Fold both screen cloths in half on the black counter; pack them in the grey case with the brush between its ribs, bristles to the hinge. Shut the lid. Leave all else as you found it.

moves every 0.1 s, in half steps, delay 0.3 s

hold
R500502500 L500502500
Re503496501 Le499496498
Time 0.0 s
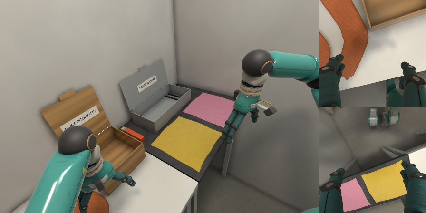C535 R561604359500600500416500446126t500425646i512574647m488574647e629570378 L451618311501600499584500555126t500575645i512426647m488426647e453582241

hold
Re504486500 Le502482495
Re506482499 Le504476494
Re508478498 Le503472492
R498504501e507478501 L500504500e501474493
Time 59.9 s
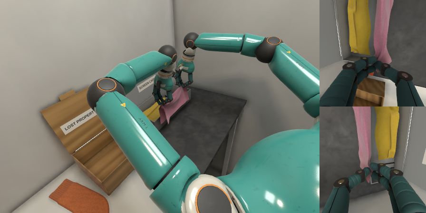C535 R511609453477596516423472558000t500487645i512501646m488501646e591559409 L483608417478596517577528442000t500513644i512501645m488501645e461551342

R459576534511500513500 L460574533512500514500
R467574528512500514500 L469574527512500514500
R473568522512500516500e509536509 L475568521512500514500
R476556519512500516500e508526507 L478554518512500514500
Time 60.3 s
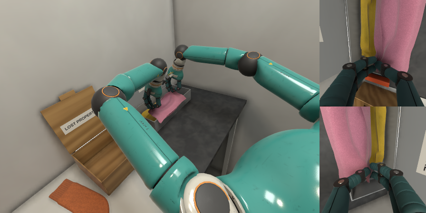C535 R501622461470593522426463556000t500487645i512501646m488501646e580571407 L473621425469593522574538444000t500513644i512501645m488501645e461559345

R478542518512500514500e500524504 L478542518512502514500
R484524512507500510500e499522503 L484524512509502509500
Rm500489495e501510502
hold
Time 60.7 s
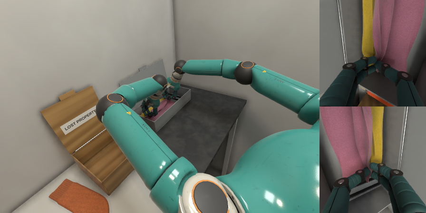C535 R494635466460587530431450552000t500487645i512501646m488501646e581577408 L467634430460587530569550448000t500513644i512501645m488501645e461565347

L500498500
R500500500
hold
hold
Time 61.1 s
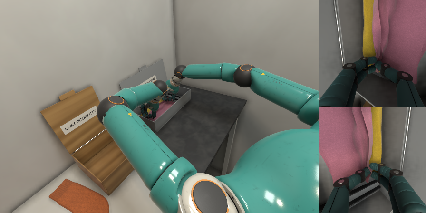C535 R493637467457585531432447551000t500487645i512501646m488501646e581579409 L466636431458585532567553449000t500513644i512501645m488501645e460566347

R498498501 L500498500t500489496i500507497
Rt500509496i500496497m500496496 L498498501t500493497i500502498m500503497
R496498502t500501499i500508500m500507499 L497498504t500499500i500491501m500491500
R497498504t500496501i500515501m500515500 L497498504t500504502i500484502m500483501
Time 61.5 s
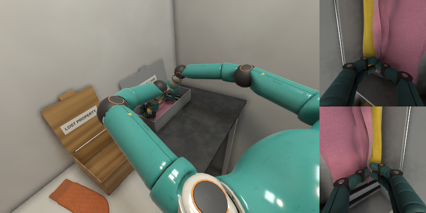C535 R493637467457585531432447551000t500487645i512501646m488501646e581579408 L465636431458585532567553449000t500513644i512501645m488501645e460566347

R497498504t500494501i500515501m500515501 L498498501t500506502i500483502m500483501
R500492500t500496501i500509501m500510501 L500490500t500504501i500491501m500490501
R509456491499500498500t500495501i500508501m500508501 L508454494499500498500t500506501i500492501m500492501
R522418482498500496500i500505500 L521418483498500496500t500504500
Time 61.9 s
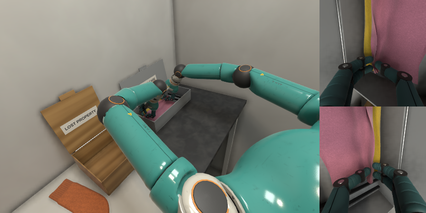C535 R492636468458585531432447551014t500483645i512514646m488514646e579579408 L465636431458585532568553449014t500517645i512485646m488486646e460566347

R535408467496496493500m500503500 L534406465496500496500i500497500e498442474
R540422458496490487500t500496500i500503500m500503500 L541418453495502494500t500499500i500501500m500501500
R526448458498482483500t500488500i500511500m500511500 L530438447495504494500
R507476461502472481500t500487500i500513500m500513500 L515460448496506496500
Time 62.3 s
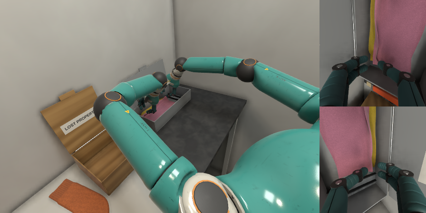C535 R498620463460587529429451550023t500479646i512520646m488520647e586570410 L470619426460587531569550447023t500521645i512480647m488480647e460558344

R497492463505468482500i500510500e494482492 L504474449499508498500
R494498465507466483500 L502480450500508500500
R492498466505466484500 L500480451500508500500
R490500467504466485500 L499482453500508500500
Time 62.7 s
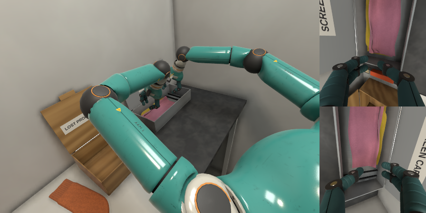C535 R500615455466591524415460533048t500467646i512532647m488532647e588563409 L474611415464588531567548443020t500519646i512482647m488482647e456551336

R490500467504466485500 L499482453500508500500
R490502467505466484500 L500482451498508501500
R491500469504466485500 L500482451498508501500
R491500469502464486500 L498482452500508500500e482488455
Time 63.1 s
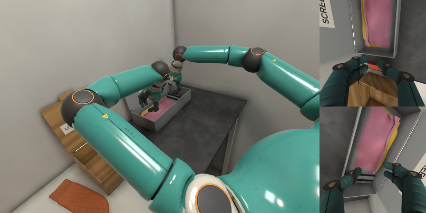C535 R498615448471593520406468512050t500466646i512533647m488533647e585562408 L474607406466588534564548440020t500519646i512482647m488482647e450549327

R491500469502464486500 L498482452501510502500
R492500466503466487500 L498482452501510502500
R492500466503466487500 L499482453500508500500
R491500469503464487500 L501480453500508500500
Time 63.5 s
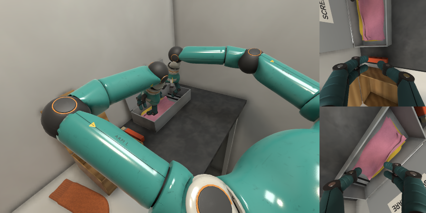C535 R497615441476596515403478485050t500466646i512533647m488533647e581562405 L474603396467587536559549436020t500519646i512482647m488482647e446547317

R491500469501464488500e476494487 L500482451500508500500
R491498469499464489500 L498482452501508502500
R492498466499464489500 L498482452501508502500
R494502470499466489500 L500484455498508501500
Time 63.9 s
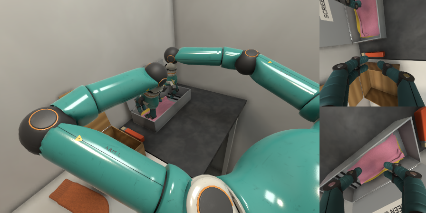C535 R495615433482598511411488457050t500466646i512533647m488533647e577562403 L474599384469587539554550432020t500519646i512482647m488482647e443547307

R495500480499480494500 L500490473
L500496491500500500500
R500500500500500500500
hold
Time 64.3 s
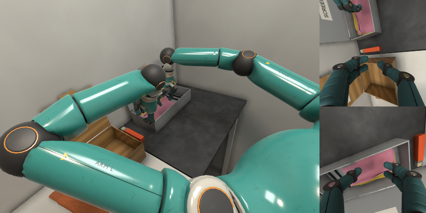C535 R494615428486599507420493440050t500466646i512533647m488533647e574562401 L474596376470587540551550430020t500519646i512482647m488482647e441547299

hold
hold
B500500505
L500500500 B500500517
B500500535
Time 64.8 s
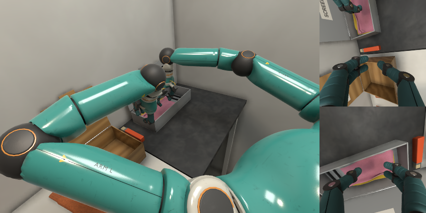C535 R494615428486599507420493440050t500466646i512533647m488533647e574562401 L474596376470586541551550430020t500519646i512482647m488482647e440547299

B500500550
B500500560
R500500500 B500500563
B500500559
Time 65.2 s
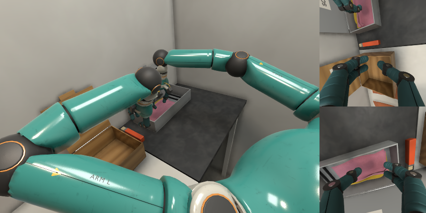C535 R478615417485599505427493432050t500466646i512533647m488533647e563562400 L465596364466586537559550437020t500519646i512482647m488482647e440547286

B500500550
B500500535
B500500517
hold
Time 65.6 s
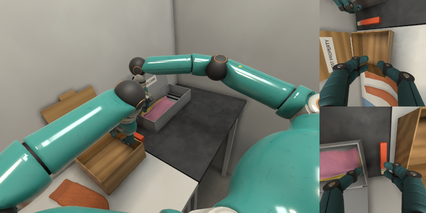C535 R460615401485599503439493421050t500466646i512533647m488533647e544562396 L455596346461586531568550446020t500519646i512482647m488482647e443548262

hold
hold
hold
hold
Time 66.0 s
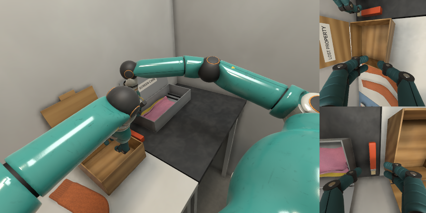C535 R457615398484599503441493420050t500466646i512533647m488533647e541562396 L453596343460586530569550448020t500519646i512482647m488482647e444547258

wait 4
R496524504504502496500t500499500i500502500m500501500
R491548509508502494500t500494500i500506500m500506500
R488562508510502493500i500506500
R488560508510502493500
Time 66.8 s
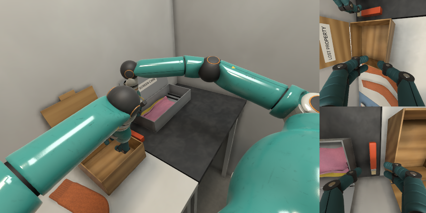C535 R457617398485599504440494420050t500466646i512533647m488533647e540563395 L453596343460586530569550448020t500519646i512482647m488482647e444547259

R494560505508502494500
R497558504
R500554504502500499500
R502548504
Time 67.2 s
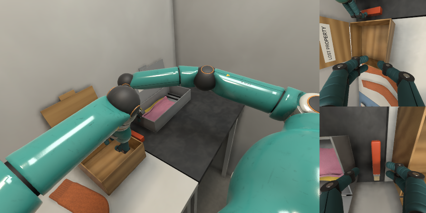C535 R455631400491599511439503421061t500460646i512539646m488539647e535570391 L453596343460586530569550448020t500519646i512482647m488482647e444547259

R501528502
hold
R500502500
hold
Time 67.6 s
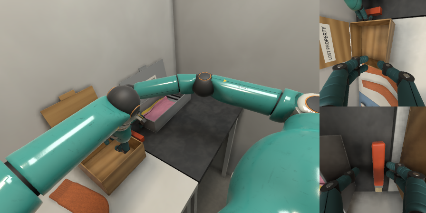C535 R455639400491599511439504421061t500460646i512539646m488539647e535575391 L453596343460586530569550448020t500519646i512482647m488482647e444547259

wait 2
Rt500502500i500499500m500499500
Rt500507499i500495500m500495500
Rt500513498i500490499m500490499
Rt500516497i500487498m500487498
Ri500489499m500489499
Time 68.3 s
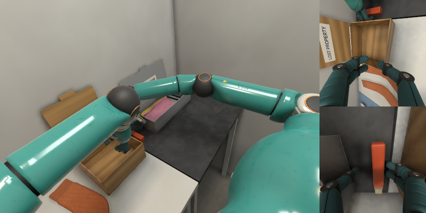C535 R455639400491599511439504421058t500463646i512537647m488538647e535576391 L453596343460586530569550448020t500519646i512482647m488482647e444547259

R500500500502500499500t500509498i500492499m500492499
Rt500508499i500491499m500492499
Rt500510498i500490498m500490498
R498500501502500499500t500509498i500491498m500490498
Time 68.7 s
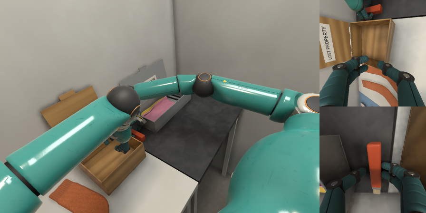C535 R455639400491599512439504421029t500478643i512525645m488525645e535576391 L453596343460586530569550448020t500519646i512482647m488482647e444547259

Rt500509498i500491499
R500500500502500499500m500491498
Ri500491498
R500502500502500499500t500507498i500492498m500492498
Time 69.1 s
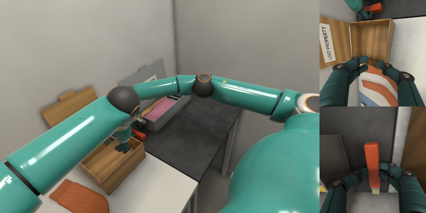C535 R455639400492599513439505421022t500482643i512521646m488521645e534576390 L453596343460586530569550448020t500519646i512482647m488482647e444547259

Rt500505499i500494499m500494499
R500502500502500499500t500509497i500491498m500491498
Rt500511496i500490497m500490497
Rt500512496i500489497m500489497
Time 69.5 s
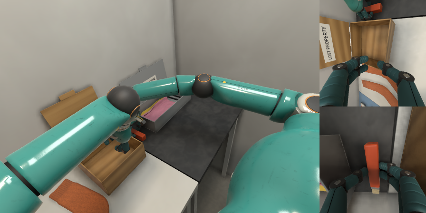C535 R455639400492599514439506421022t500481644i512521646m488521646e534576390 L453596343460586530569550448020t500519646i512482647m488482647e444547259

hold
hold
R500478500e497482495
R499452498
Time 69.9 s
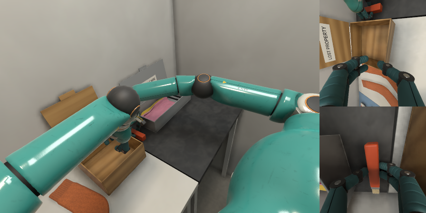C535 R455639400493599514439507421021t500482644i512521646m488521646e534576390 L453596343460586530569550448020t500519646i512482647m488482647e444547259

R499430498
R503424501
R501412502
R503418501
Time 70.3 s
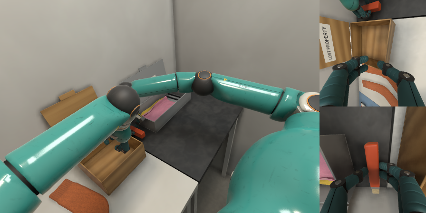C535 R455631400493599514439507421021t500482644i512521646m488521646e534571389 L453596343460586530569550448020t500519646i512482647m488482647e444547259

R503448501
hold
hold
hold
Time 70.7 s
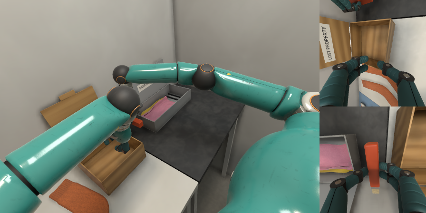C535 R455615401493599514439507421021t500482644i512521646m488521646e534564386 L453596343460586530569550448020t500519646i512482647m488482647e444547259

hold
R527496536503502496500
R555494571506502495500e545482560
R568494589508500494500e558476567
R568496583508500494500e558480558
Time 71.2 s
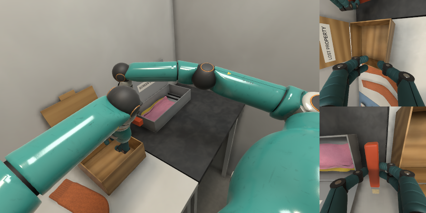C535 R459615406495599516439509421021t500482644i512521646m488521646e535563388 L453596343460586530569550448020t500519646i512482647m488482647e444547258

R565494582508500494500
R566498583508500494500
R567500585508502494500
R567500585508502494500
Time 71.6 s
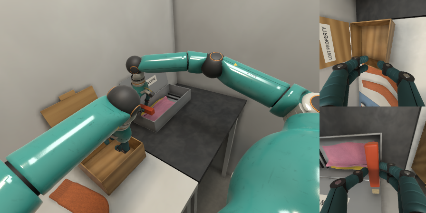C535 R473613424498598522440517422021t500482644i512521646m488521646e547559401 L453596343460586530569550448020t500519646i512482647m488482647e444547259

R566502583508500494500e552492532
R566504583508500494500
R565506582508502494500
R566508583509502496500
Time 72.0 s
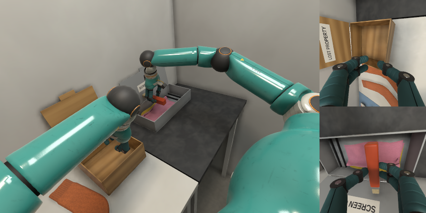C535 R485614441502596527440523423021t500482644i512521646m488521646e558558410 L453596343460586530569550448020t500519646i512482647m488482647e444547259

R564510584509500496500
R563510583510500493500e536506518
R566510583510500493500e533506517
R560508577509500496500e530506516
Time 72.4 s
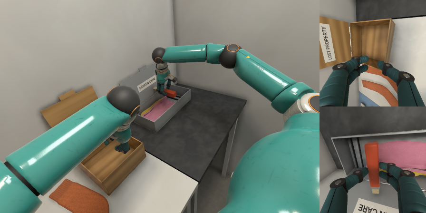C535 R499615459506594533441530425021t500482644i512521646m488521646e568560417 L453596343460586530569550448020t500519646i512482647m488482647e444547259

R540506549e519504511
R512502516502500499500
hold
R499500498
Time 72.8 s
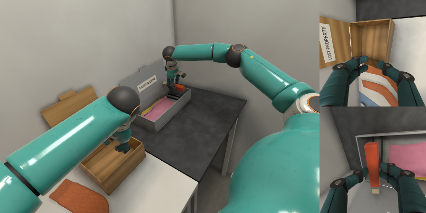C535 R511617475509592538442536427021t500482644i512521646m488521646e574561420 L453596343460586530569550448020t500519646i512482647m488482647e444547259

hold
hold
R504524498
R507548496
R508562498
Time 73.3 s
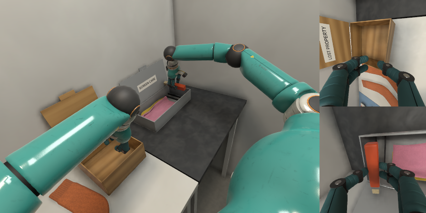C535 R511617475509592539442536427021t500482644i512521646m488521646e574561420 L453596343460586530569550448020t500519646i512482647m488482647e444547259

R505560502
R501554502
R498546501
R497536499
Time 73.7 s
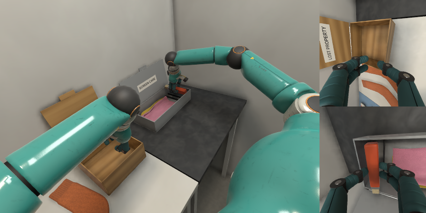C535 R513629475509592539442536427021t500482644i512521646m488521646e576566422 L453596343460586530569550448020t500519646i512482647m488482647e444547259

R499526498e499504498
hold
hold
R500504500500500500500
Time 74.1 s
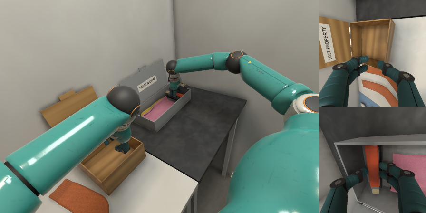C535 R513637474509592539442536427021t500482644i512520646m488521646e575569422 L453596343460586530569550448020t500519646i512482647m488482647e444547259

hold
hold
Rt500506498i500495499m500495499
Rt500501500i500499500m500500501
Rt500499500i500502500m500502500
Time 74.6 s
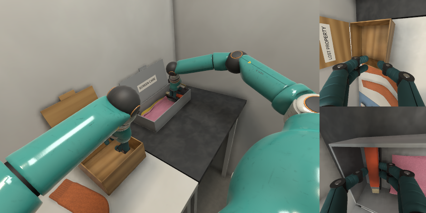C535 R513637474509592539442536427021t500481644i512520646m488520646e575569422 L453596343460586530569550448020t500519646i512482647m488482647e444547259

Rt500498499i500503500m500503499
R500504500t500499499i500504500
hold
R498488492i500504501m500501500
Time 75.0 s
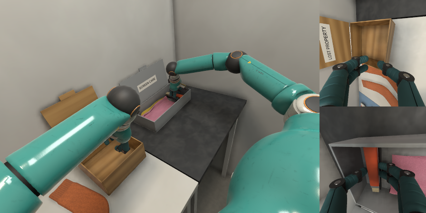C535 R513637474509592539442536427026t500478644i512520645m488523646e575569422 L453596343460586530569550448020t500519646i512482647m488482647e444548259

R496460482i500505501
R492430470501502502500t500499500i500503501
R489410461501504506500t500498501i500501501
R485412461502510513500t500502502i500497501m500497501
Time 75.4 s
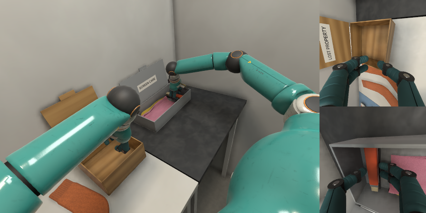C535 R512633473509592539442536427028t500478644i512523646m488524646e576567422 L453596343460586530569550448020t500519646i512482647m488482647e444548259

R482428469502518521500t500502501i500496500e514460493
R481446476502524526500t500503501i500495500m500496501
R481458480501526529500t500503499i500497499m500498499
R482464482499524530500t500507497i500494498m500494498
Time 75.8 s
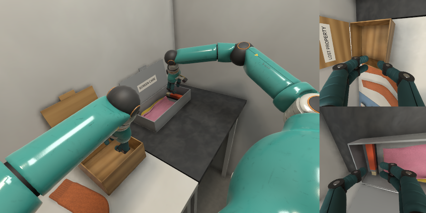C535 R509616465503592539433531432026t500479645i512522647m488522647e579558420 L453596343460586530569550448020t500519646i512482647m488482647e444547259

R483466484499524530500t500499500i500499500m500499500
R483466484499524530500t500498501
R480468483499524530500
R479468484497524530500
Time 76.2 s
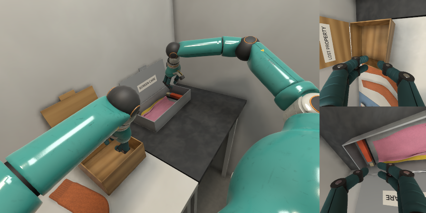C535 R505607461491591540417515447017t500483644i512517645m488518646e584554420 L453596343460586530569550448020t500519646i512482647m488482647e444547259

R479468484494524529500
R478470486494524529500
R476472487494524529500
R473474486494524529500e507490496
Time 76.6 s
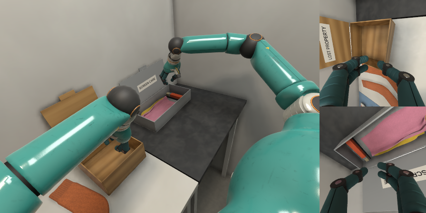C535 R500600457478589541407494463021t500480645i512519646m488519647e587552420 L453596343460586530569550448020t500519646i512482647m488482647e444547259

R471474486494524529500
R467476487493522530500
R466478490493522530500
R464480491493522530500
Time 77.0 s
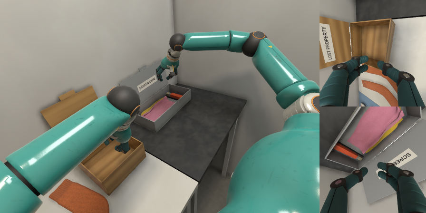C535 R493593454465584542406470483021t500480645i512519646m488519647e588551420 L453596343460586530569550448020t500519646i512482647m488482647e444547259

R462482492493522530500
R459484494491522531500
R456486493491520531500
R454486494491520531500
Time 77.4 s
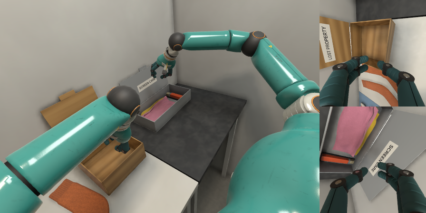C535 R485589452454577544414448501021t500480645i512519646m488519647e587551420 L453596343460586530569550448020t500519646i512482647m488482647e444547259

R453488494491520531500e480502496
R454488496489520532500e480504496
R453488494489518532500e480506496
R451488495487518533500
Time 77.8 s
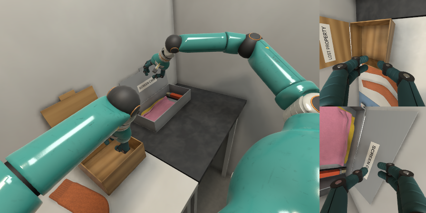C535 R475586451444569547430431517021t500480645i512519646m488519647e583552419 L453596343460586530569550448020t500519646i512482647m488482647e444547259

R451486495487518533500
R462490496491514527500
R483496497495506513500
hold
